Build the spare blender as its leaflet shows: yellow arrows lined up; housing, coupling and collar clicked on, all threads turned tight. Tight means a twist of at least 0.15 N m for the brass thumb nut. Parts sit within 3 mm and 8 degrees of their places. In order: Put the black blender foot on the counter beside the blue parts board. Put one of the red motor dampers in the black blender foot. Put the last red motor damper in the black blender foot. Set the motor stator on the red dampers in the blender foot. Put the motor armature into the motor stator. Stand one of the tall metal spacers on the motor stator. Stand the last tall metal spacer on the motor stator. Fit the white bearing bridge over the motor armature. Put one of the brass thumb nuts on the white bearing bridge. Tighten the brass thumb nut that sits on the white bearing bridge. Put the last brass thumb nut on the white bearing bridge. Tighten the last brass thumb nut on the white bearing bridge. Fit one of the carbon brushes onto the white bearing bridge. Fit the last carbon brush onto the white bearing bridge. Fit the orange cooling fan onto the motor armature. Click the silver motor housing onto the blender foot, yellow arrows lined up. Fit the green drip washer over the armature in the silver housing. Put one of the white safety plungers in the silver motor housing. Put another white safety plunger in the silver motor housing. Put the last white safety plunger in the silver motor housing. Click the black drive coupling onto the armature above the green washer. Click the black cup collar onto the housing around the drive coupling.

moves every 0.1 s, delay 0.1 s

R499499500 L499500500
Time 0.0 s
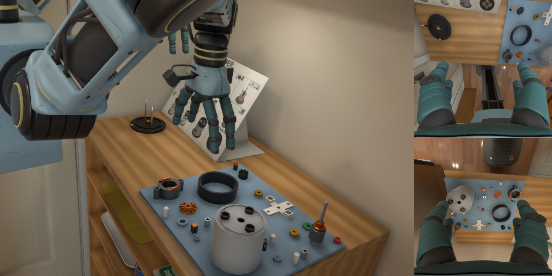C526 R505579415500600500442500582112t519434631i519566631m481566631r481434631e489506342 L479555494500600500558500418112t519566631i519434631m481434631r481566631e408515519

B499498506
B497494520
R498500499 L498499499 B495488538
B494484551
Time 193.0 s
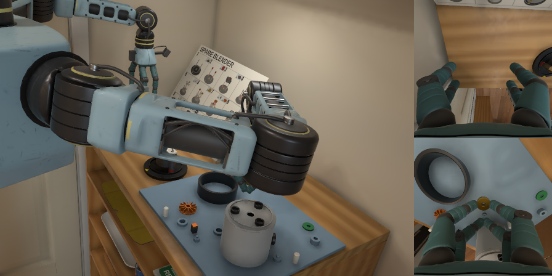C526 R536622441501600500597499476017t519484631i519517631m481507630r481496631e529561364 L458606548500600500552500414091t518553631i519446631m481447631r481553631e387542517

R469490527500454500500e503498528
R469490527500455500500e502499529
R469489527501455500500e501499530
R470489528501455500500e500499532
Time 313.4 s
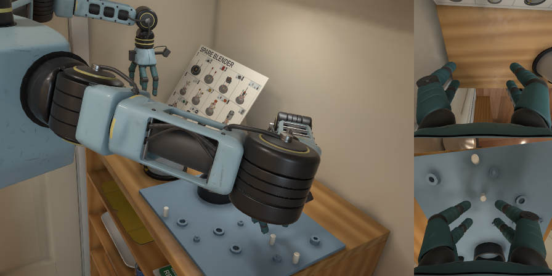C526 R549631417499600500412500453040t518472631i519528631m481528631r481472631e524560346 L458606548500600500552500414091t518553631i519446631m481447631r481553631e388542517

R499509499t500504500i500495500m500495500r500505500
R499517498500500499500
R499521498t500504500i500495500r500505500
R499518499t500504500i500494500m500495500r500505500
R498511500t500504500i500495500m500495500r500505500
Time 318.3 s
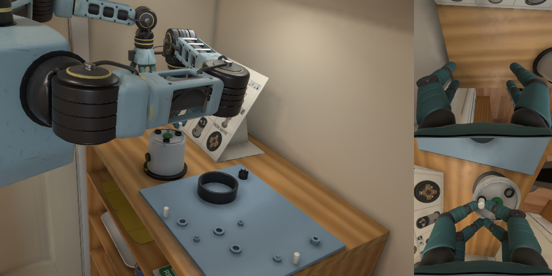C526 R488610494500600499429499430006t518486630i519509631m481506630r481495630e511559421 L457606548500600499552499414091t518553631i519446631m481447631r481553631e387542517

R500500499501500500500
hold
hold
R499502498
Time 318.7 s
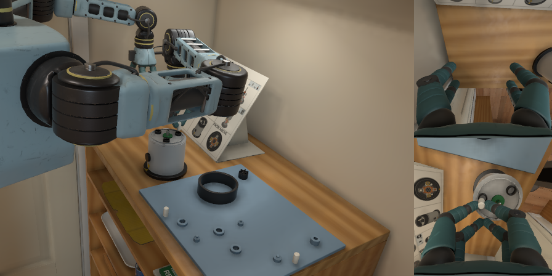C526 R488610494500600499429500429006t518486630i519509631m481506630r481495630e511559421 L458606548500600499552499414091t518553631i519446631m481447631r481553631e387542517

R498504497500500499500
R498506497499500499500
R499506497
R500507498499500499500
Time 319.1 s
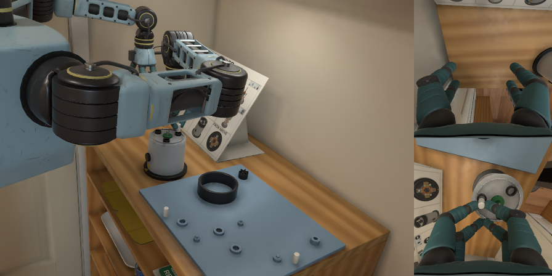C526 R487611494501600499429500429006t518486630i519509631m481506630r481495630e511559421 L458606548500600499552499414091t518553631i519446631m481447631r481553631e387542517

R500507498
hold
hold
hold
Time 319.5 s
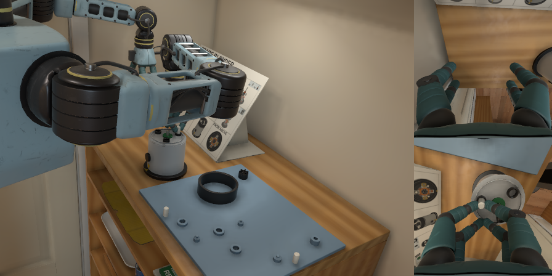C526 R487614494502600498429500429006t518486630i519509631m481506630r481495630e511560422 L458606548500600499552499414091t518553631i519446631m481447631r481553631e387542517

hold
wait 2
R500500498
hold
R500500497
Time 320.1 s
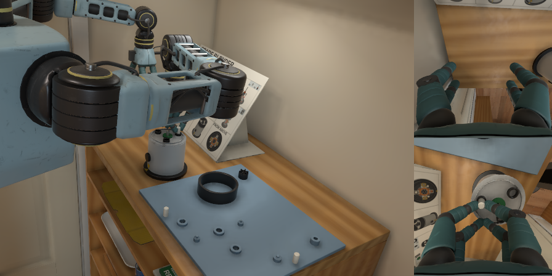C526 R487614494502600498429500429006t518486630i519509631m481506630r481495630e511560422 L458606548500600499552499414091t518553631i519446631m481447631r481553631e387542517

hold
hold
hold
R500499499t500508497i500486494m500488494r500512494
R500498499t500503499i500495498m500496498r500504498
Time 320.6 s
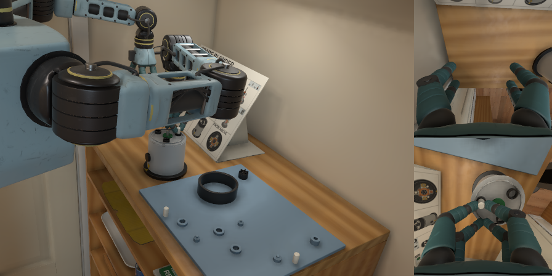C526 R487614493502600498429500429006t518486630i519509631m481506630r481495630e511560421 L457606548500600499552499414091t518553631i519446631m481447631r481553631e387542517

R501498499t500499500i500501500m500501500r500499500
R501497500t500497500i500503500m500503500r500497500
R501495499t500497500i500503500m500503500r500497500
R500492498
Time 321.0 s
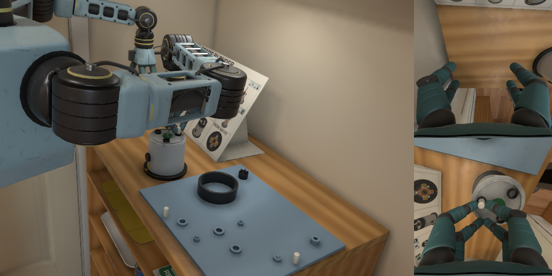C526 R488613494502600498429500429010t518485630i519511631m481508631r481493631e511560421 L457606548500600499552499414091t518553631i519446631m481447631r481553631e387542517

R500485495i500503500m500506500r500494500
R499480492t500502500i500503500m500506500r500493500
R500483492i500503500
R500490494t500501500r500496500
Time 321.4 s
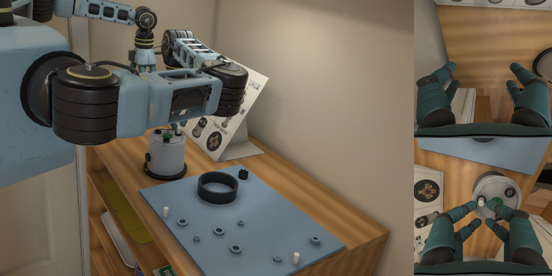C526 R488609492502600499429500429015t518484630i519514631m481514631r481487631e512558420 L458606548500600499552499414091t518553631i519446631m481447631r481553631e387542517

Rm500502500
Rt501499501
hold
hold
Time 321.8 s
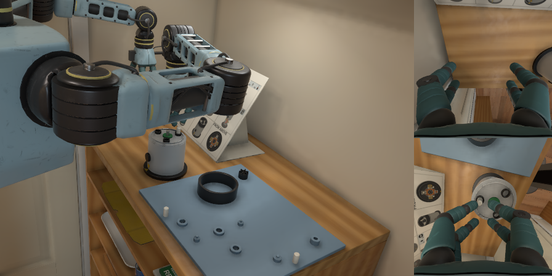C526 R488607492502600498429500429016t519483631i519516631m481516631r481484631e512557420 L458606548500600499552499414091t518553631i519446631m481447631r481553631e387542517

R498497484500499500500t500488500i500512500m500512500r500488500
R497497468
R497501450501498500500
R497507439501498501500m500505500r500495500
R497514433500497501500e527508448
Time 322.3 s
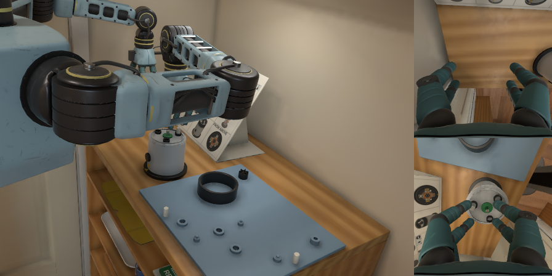C526 R488607482502600500430501428038t519472631i519527631m481527631r481474631e520558410 L457606548500600499552499414091t518553631i519446631m481447631r481553631e387542517

R496519433499497501500e523507448
R495525434499496501500
R495529435
R495532435499496501500
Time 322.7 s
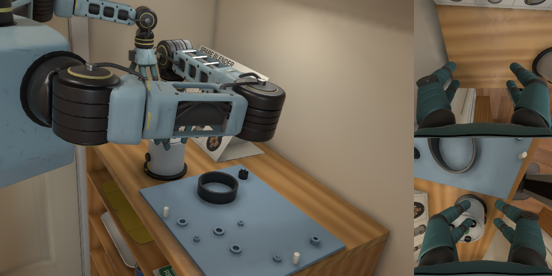C526 R487612464502600501432502426040t519472631i519528631m481528631r481472631e526560398 L458606548500600499552499414091t518553631i519446631m481447631r481553631e387542517

R495533436
R495532441499497501500
R496530449
R496526461499498501500
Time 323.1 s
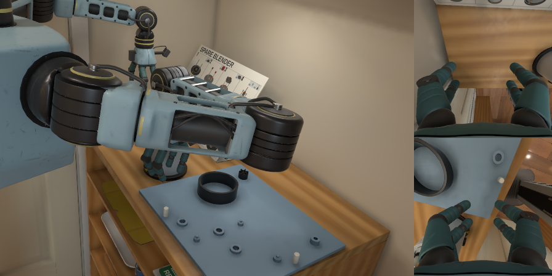C526 R487623444501600501435501424040t519472631i519528631m481528631r481472631e530564380 L458606548500600499552499414091t518553631i519446631m481447631r481553631e387542517

R497521473
R498514485
R499507492
hold
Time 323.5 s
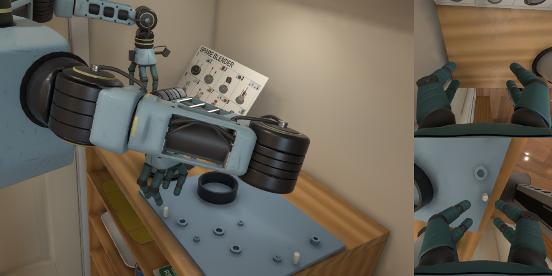C526 R487630433500600500436500423040t519472631i519528631m481528631r481472631e529567371 L458606548500600500552499414091t518553631i519446631m481447631r481553631e388542517

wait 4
R499500500
hold
R499500500
R499500500
hold
hold
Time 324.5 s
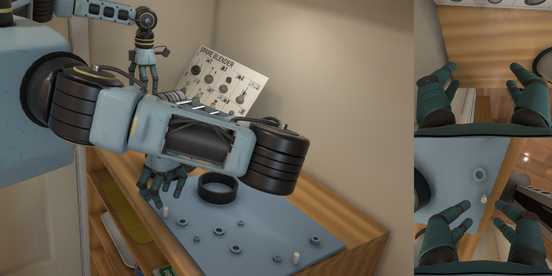C526 R487631433500600500436500423040t519472631i519528631m481528631r481472631e529567370 L458606548500600500552499414091t518553631i519446631m481447631r481553631e388542517

R498508499t500505500i500495500m500495500r500505500
R497517499
R497521499t500505500i500495500
R498518499t500505500i500495500m500496500r500505500
R499511499t500505500i500495500m500496500r500505500
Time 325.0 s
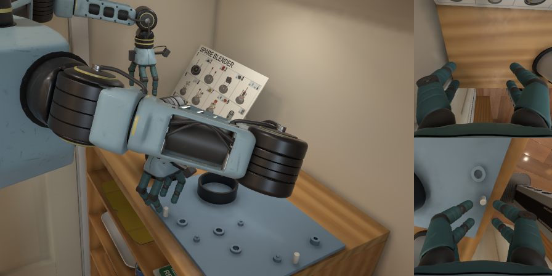C526 R486636433500600500436500423030t519477631i519523631m481523631r481477631e529569371 L458606548500600500552499414091t518553631i519446631m481447631r481553631e387542517

Rt500505500i500495500m500496500
Rt500505500i500495500m500496500r500505500
R499500500t500505500i500495500m500496500r500504500
Rt500505500i500495500m500496500r500504500
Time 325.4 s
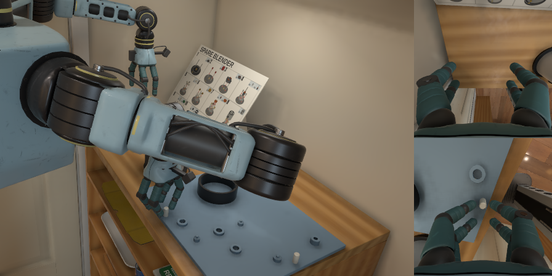C526 R486638433500600500436500423020t519482631i519518631m481520631r481481631e529570371 L458606548500600500552500414091t518553631i519446631m481447631r481553631e387542517

Rt500505500i500495500m500496500r500504500
Rt500505500i500495500m500496500r500504500
Rt500505500i500495500m500496500r500504500
Rt500500499i500500499m500501500r500504500
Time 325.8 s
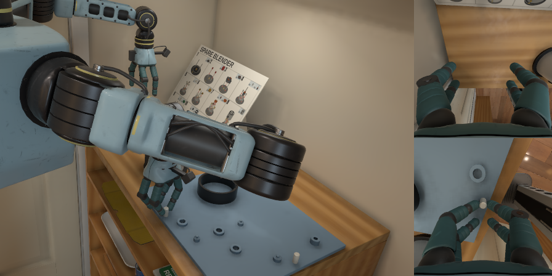C526 R486638433500600500436500423009t519488632i519513632m481515631r481487631e529570371 L458606548500600500552499414091t518553631i519446631m481447631r481553631e388542517

Rt500499499i500500499r500504500
Rr500504500
Rr500504500
Rr500505500
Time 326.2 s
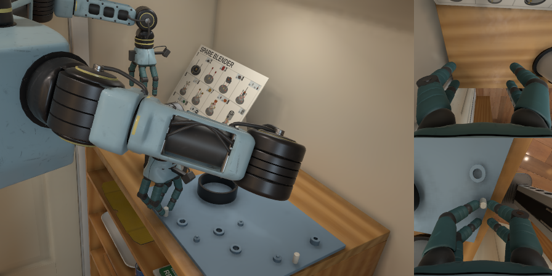C526 R486638433500600500436500423011t519487631i519514631m481516631r481491631e529570371 L458606548500600500552499414091t518553631i519446631m481447631r481553631e388542517

Rr500501500
Rt500504498i500492497m500493498r500506497
Rt500509497i500486495m500486495r500511494
Rt500511495i500482492m500483493r500515492
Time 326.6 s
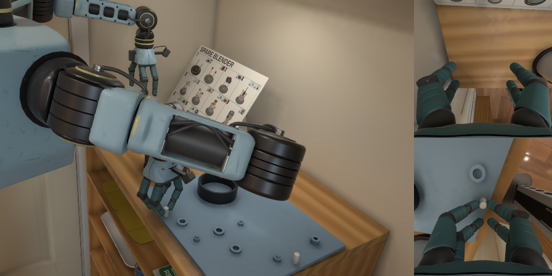C526 R486638433500600500436500423009t519487631i519513631m481515631r481494630e529570371 L458606548500600500552499414091t518553631i519446631m481447631r481553631e388542517

Ri500484493r500511494
Rt500511496i500484493r500511494
hold
R499497499
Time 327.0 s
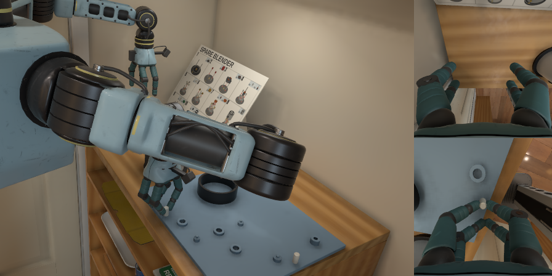C526 R486638433500600500436500423006t519489630i519511630m481510629r481498628e529570371 L458606548500600500552499414091t518553631i519446631m481447631r481553631e388542517

R499493499
R499487502
R498483507500499500500
R496478517
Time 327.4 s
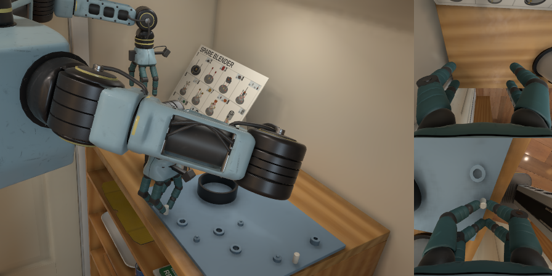C526 R486636433500600500436500423006t519489630i519512631m481510629r481498628e529569371 L458606548500600500552499414091t518553631i519446631m481447631r481553631e388542517

R494473530500498500500
R492469542500497500500e501490544
R490466551500496500500
R489464556500495500500
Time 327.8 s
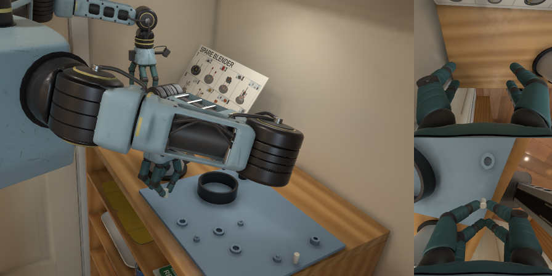C526 R484628441500600500438500422006t519489630i519512631m481510629r481498628e529567380 L458606548500600500552500414091t518553631i519446631m481447631r481553631e388542517

R488464558501495500500
R488465559501494500500
R488468560501494500500
R488473560501494500500
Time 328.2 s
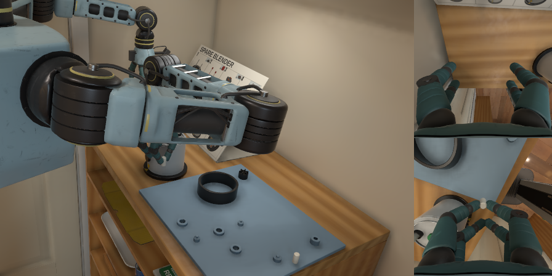C526 R480617460500600499442500418006t519489630i519512631m481510629r481498628e525563398 L458606548500600500552500414091t518553631i519446631m481447631r481553631e387542517

R488478561501495500500
R489485558501496500500
R490492553501497500500
R492498543502498500500
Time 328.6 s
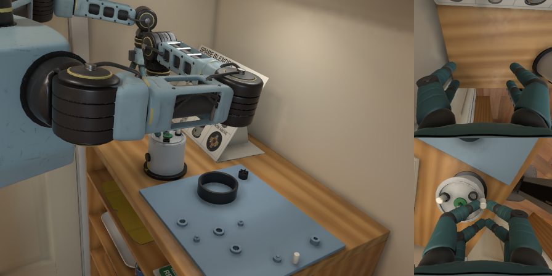C526 R476609480500600499447499415006t519489630i519512631m481510629r481498628e516559415 L458606548500600500552500414091t518553631i519446631m481447631r481553631e387542517

R494502532502498500500
R497504520
hold
hold
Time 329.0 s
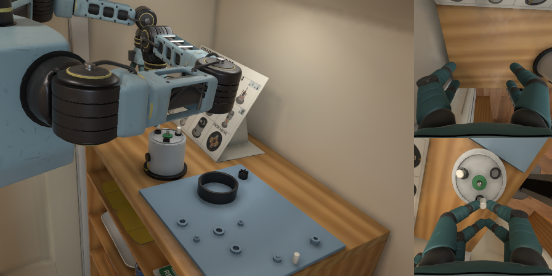C526 R473609492500600499450499414006t519489630i519512631m481510629r481498628e508559424 L457606548500600499552499414091t518553631i519446631m481447631r481553631e387542517

R500501500
hold
hold
R500502499
R500504499499500500500
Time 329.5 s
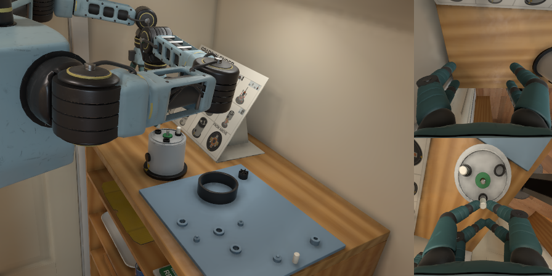C526 R473610493500600500450500414006t519489630i519512631m481510629r481498628e508559425 L457606548500600499552499414091t518553631i519446631m481447631r481553631e387542517

R500506498
R500507498
R500507498
R500507499
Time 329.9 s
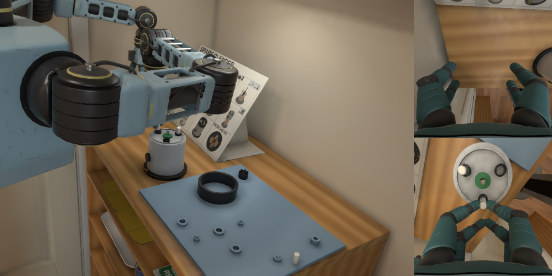C526 R473612493500600499450499414006t519489630i519512631m481510629r481498628e507560425 L457606548500600499552499414091t518553631i519446631m481447631r481553631e387542517

hold
R500504499
hold
R500500498
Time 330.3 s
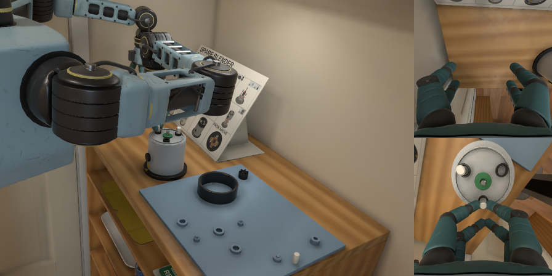C526 R473613493500600499450499414006t519489630i519512631m481510629r481498628e507560425 L457606548500600499552499414091t518553631i519446631m481447631r481553631e387542517

hold
hold
Rt500505498i500491496m500494497r500506497
R500498499t500501500i500501500m500499500r500499500
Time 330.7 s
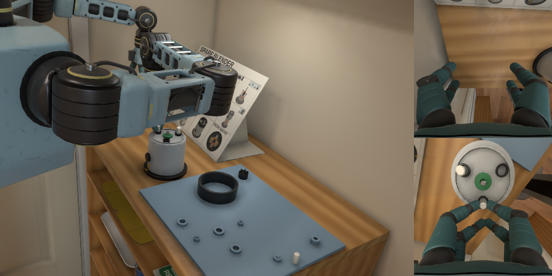C526 R473614493500600499450499414007t519489630i519512631m481510629r481498628e507561425 L457606548500600499552499414091t518553631i519446631m481447631r481553631e387542517

Rt500498500i500502500m500502500r500498500
R500497498t500496500i500504500m500504500r500496500
R499495498t500489500i500510500m500511501r500485501
R500491498t500484500i500515500m500515501r500478502
R503485495t500488500i500512500m500513501r500480502
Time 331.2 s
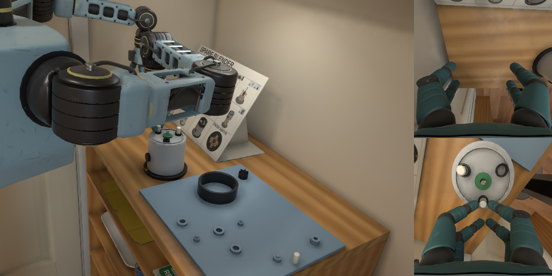C526 R473613493500600499450499414021t519482631i519519631m481516630r481489629e507560425 L457606548500600499552499414091t518553631i519446631m481447631r481553631e387542517

R507480490i500507500r500487501
R516482480500502500500i500502500m500504501
R525487470500503500500r500497500
R535495459500505500500
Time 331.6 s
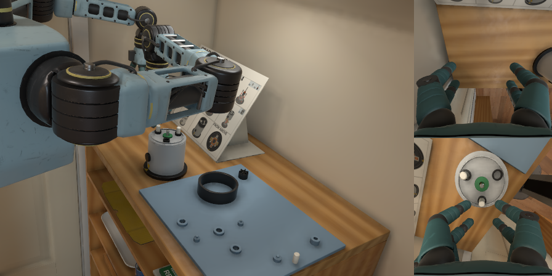C526 R476607490500600499449499414039t519472631i519528631m481527631r481473631e512558421 L457606548500600499552499414091t518553631i519446631m481447631r481553631e387542517

R541501452500506500500m500501500
R545507448499507500500
R546510446499508500500
R546512446499509500500
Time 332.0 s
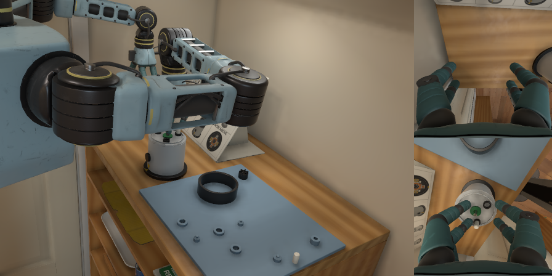C526 R488607478500600500444500417039t519472631i519528631m481528631r481473631e521559409 L458606548500600499552499414091t518553631i519446631m481447631r481553631e387542517

R546513446499510500500
R546515446499511500500
R546515446499511500500
R546515446499511500500
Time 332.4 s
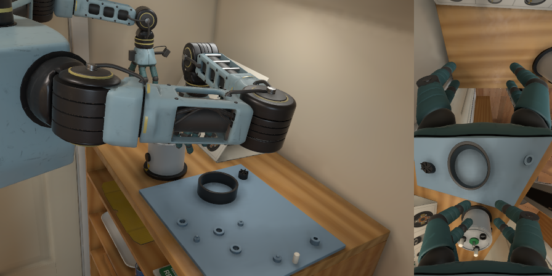C526 R505612460500600500434500425039t519472631i519528631m481528631r481472631e529561384 L458606548500600499552499414091t518553631i519446631m481447631r481553631e387542517

R545515446499511500500
R545515446500511500500
R545514447500511500500
R545514447500511500500
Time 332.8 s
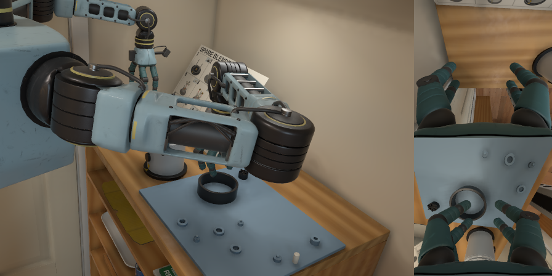C526 R521617443499600500426500433039t519472631i519528631m481528631r481472631e530561364 L458606548500600499552499414091t518553631i519446631m481447631r481553631e387542517

R545514447499511499500
R545514447499510499500
R545514447499509499500
R544514448500509499500
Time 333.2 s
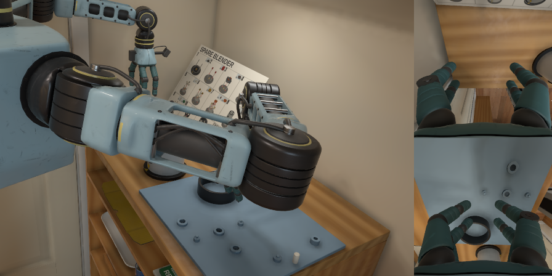C526 R535621429499600500419500442039t519472631i519528631m481528631r481472631e527560353 L458606548500600500552499414091t518553631i519446631m481447631r481553631e387542517

R544514449500508499500
R540514452500507499500
R535513458500506499500
R527514467
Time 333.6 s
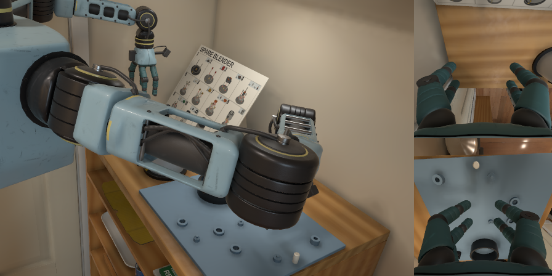C526 R550626413499600501414500449039t519472631i519528631m481528631r481472631e523559342 L458606548500600500552500414091t518553631i519446631m481447631r481553631e387542517

R519513477499503499500
R510509486
R504504494
hold
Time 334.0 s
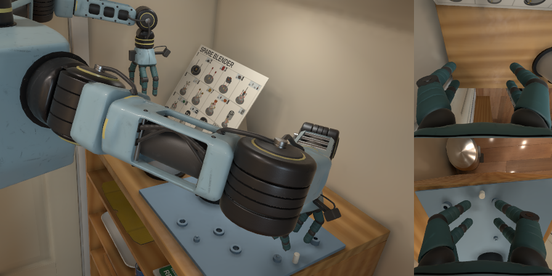C526 R558631404500600500412500453039t519472631i519528631m481528631r481472631e521558339 L458606548500600500552500414091t518553631i519446631m481447631r481553631e388542517

hold
R499499500500500500500
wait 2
R499508499t500504500i500495500m500495500r500505500
R500517499
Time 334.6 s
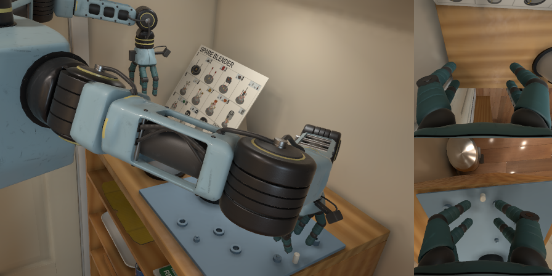C526 R559631404500600500412500453039t519472631i519528631m481528631r481473631e521559339 L458606548500600500552500414091t518553631i519446631m481447631r481553631e388542517

R499521498t500504500i500495500m500495500
R499518499t500504500i500495500m500495500r500504500
R499511499t500504500i500495500m500495500r500504500
Rt500504500i500495500m500495500r500504500
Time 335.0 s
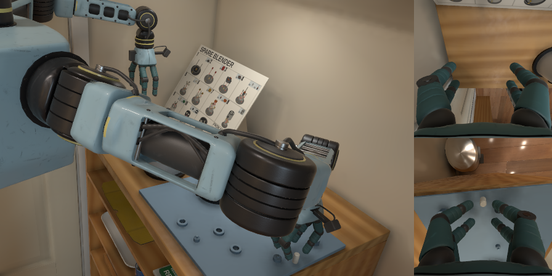C526 R559637404500600500412499453029t519477631i519523631m481523631r481477631e522560340 L458606548500600500552500414091t518553631i519446631m481447631r481553631e388542517

Rt500504500i500495500m500495500r500504500
Rt500504500i500495500m500495500r500504500
Rt500504500i500495500m500495500r500504500
Rt500504500i500495500m500495500r500504500
